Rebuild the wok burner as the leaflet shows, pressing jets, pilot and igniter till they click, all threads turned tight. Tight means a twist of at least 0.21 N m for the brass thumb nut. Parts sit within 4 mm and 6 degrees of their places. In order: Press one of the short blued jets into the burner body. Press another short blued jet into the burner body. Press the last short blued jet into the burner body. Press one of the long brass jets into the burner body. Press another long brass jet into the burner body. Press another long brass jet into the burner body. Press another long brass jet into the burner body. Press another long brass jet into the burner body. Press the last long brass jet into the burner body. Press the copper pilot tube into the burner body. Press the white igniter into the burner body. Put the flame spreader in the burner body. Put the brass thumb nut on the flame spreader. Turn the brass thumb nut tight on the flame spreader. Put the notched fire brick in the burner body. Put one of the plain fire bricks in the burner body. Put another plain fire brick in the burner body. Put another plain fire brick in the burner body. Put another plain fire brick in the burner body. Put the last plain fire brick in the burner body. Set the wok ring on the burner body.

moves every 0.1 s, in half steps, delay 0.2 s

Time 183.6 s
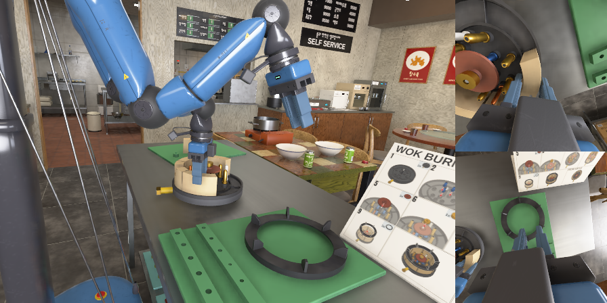C515 R538521395540591497541479411022e452517402 L478577445500600500479500402038e406513480

L495434532500494500514
L490464568500488500500
L485490600501484501500
L483502621501480501500
L480506630500476500500
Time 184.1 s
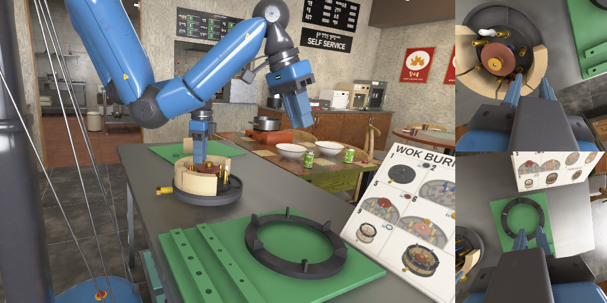C515 R538521394540591497541479411022e452517402 L477562453501600499483500401038e403515484

L481506631500476500500
L481506631501478501500
L480504630501478501500
L482504630501478501500
L481506631503476500500
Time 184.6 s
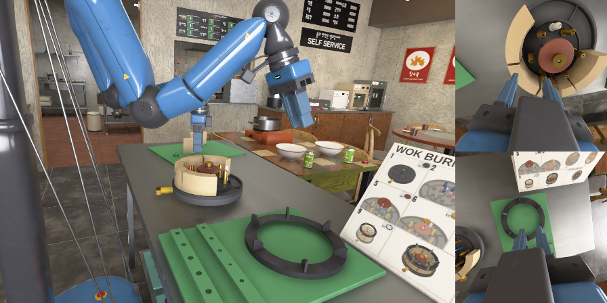C515 R538520395541591497541479411022e452517402 L471563487500600499504499400052e393521497

L481506634501476499500
L479506632500478500500
L481504631501478501500
L482504633503476500500
L482506633503476500500
